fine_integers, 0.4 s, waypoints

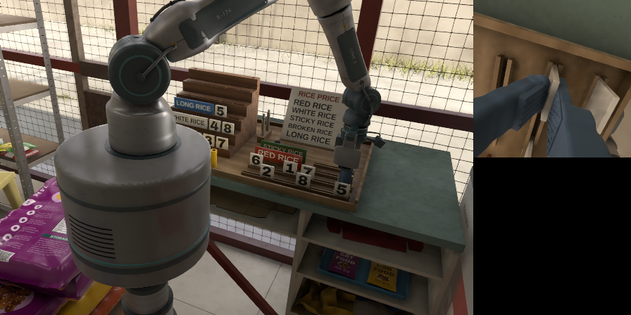R 400 -433 44, 0 0 -100, -100 -1 0, 5. Base. Camera -620 -513 594, 82 35 -45, 41 -91 5
39998,-43251,4419,22289,-22119,-22,479,0,0,0

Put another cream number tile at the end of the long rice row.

40442,-41594,8250,22292,-22119,6,0,14,11,-1
